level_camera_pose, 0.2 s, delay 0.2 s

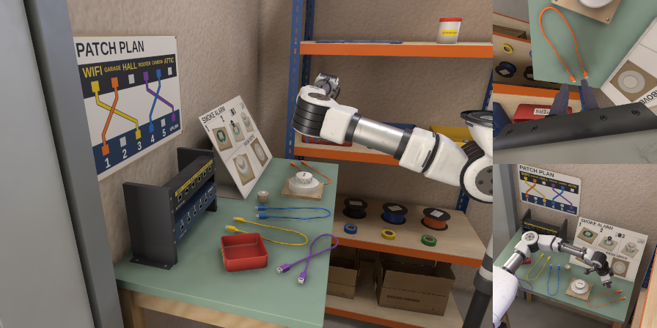R 244 364 1186, -8 94 34, -98 -1 -22, 24. Camera 1407, 0 37 93, 100 0 0
R561591547492594534402499478024

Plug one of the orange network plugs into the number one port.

R561608567483590541408500462024
